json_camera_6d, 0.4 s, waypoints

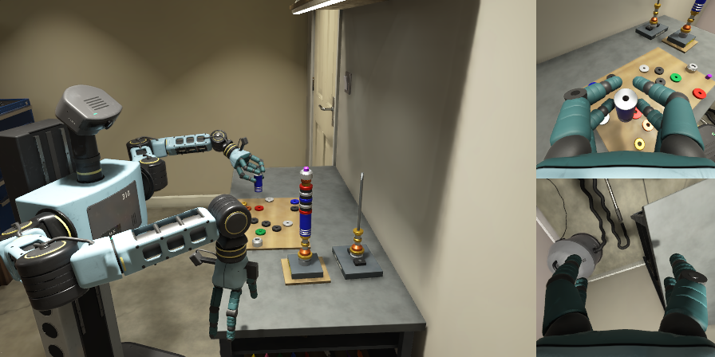R -69 276 814, 2 93 36, 31 -35 88, 112, tips 19 -66 131, 19 66 131, -19 66 131, -19 -66 131. L -35 -15 1474, 72 61 -34, -61 30 -73, 12, tips 19 16 129, 19 -12 128, -19 -22 131, -19 22 131. Base. Camera 658, -2 -93 -36
{"right": {"position": [-0.069, 0.276, 0.814], "rotation": [-0.951, -0.096, 0.295, 0.310, -0.350, 0.884], "gripper": 0.112, "thumb": [0.019, -0.066, 0.131], "index": [0.019, 0.066, 0.131], "middle": [-0.019, 0.066, 0.131], "ring": [-0.019, -0.066, 0.131]}, "left": {"position": [-0.035, -0.015, 1.474], "rotation": [0.343, -0.734, -0.586, -0.606, 0.304, -0.735], "gripper": 0.012, "thumb": [0.019, 0.016, 0.129], "index": [0.019, -0.012, 0.128], "middle": [-0.019, -0.022, 0.131], "ring": [-0.019, 0.022, 0.131]}, "base": [0.000, 0.000, 0.000]}

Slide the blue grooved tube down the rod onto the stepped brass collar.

{"right": {"position": [-0.069, 0.275, 0.814], "rotation": [-0.951, -0.097, 0.295, 0.310, -0.351, 0.883], "gripper": 0.112, "thumb": [0.019, -0.066, 0.131], "index": [0.019, 0.066, 0.131], "middle": [-0.019, 0.066, 0.131], "ring": [-0.019, -0.066, 0.131]}, "left": {"position": [0.046, -0.054, 1.339], "rotation": [0.342, -0.743, -0.576, -0.595, 0.303, -0.744], "gripper": 0.012, "thumb": [0.019, 0.017, 0.129], "index": [0.019, -0.012, 0.128], "middle": [-0.019, -0.013, 0.128], "ring": [-0.019, 0.013, 0.128]}, "base": [0.000, 0.000, 0.000]}
